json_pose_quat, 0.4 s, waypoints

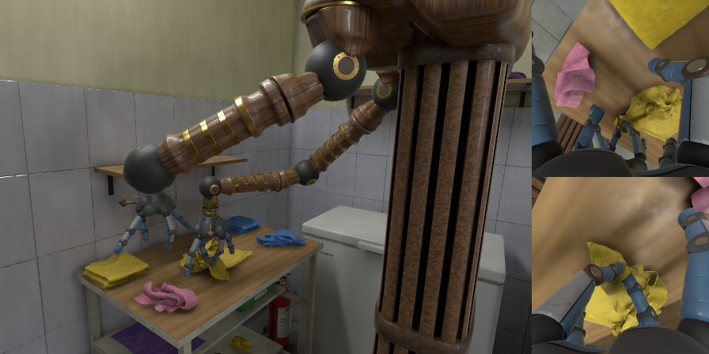R 595 107 74, 0 -1 -100, 100 -1 0, 1, tips 0 -7 180, 115 0 177, 0 14 180, -115 0 177. L 729 244 161, 0 0 -100, 100 0 0, 106, tips 0 69 179, 146 0 158, 0 -56 179, -146 0 158. Base. Camera -196 890 592, 57 -81 -17, -82 -58 3
{"right": {"position": [0.595, 0.107, 0.074], "rotation": [0.002, 0.709, 0.705, -0.002], "gripper": 0.001, "thumb": [0.000, -0.007, 0.180], "index": [0.115, 0.000, 0.177], "middle": [0.000, 0.014, 0.180], "ring": [-0.115, 0.000, 0.177]}, "left": {"position": [0.729, 0.244, 0.161], "rotation": [0.000, -0.708, -0.706, 0.001], "gripper": 0.106, "thumb": [0.000, 0.069, 0.179], "index": [0.146, 0.000, 0.158], "middle": [0.000, -0.056, 0.179], "ring": [-0.146, 0.000, 0.158]}, "base": [0.000, 0.000, 0.000]}

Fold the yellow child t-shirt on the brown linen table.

{"right": {"position": [0.561, 0.115, 0.074], "rotation": [0.001, 0.709, 0.705, -0.004], "gripper": 0.000, "thumb": [0.000, 0.003, 0.174], "middle": [0.000, 0.000, 0.172]}, "left": {"position": [0.733, 0.227, 0.154], "rotation": [0.000, -0.708, -0.706, 0.000], "gripper": 0.071, "thumb": [0.000, 0.049, 0.179], "middle": [0.000, -0.038, 0.179]}}
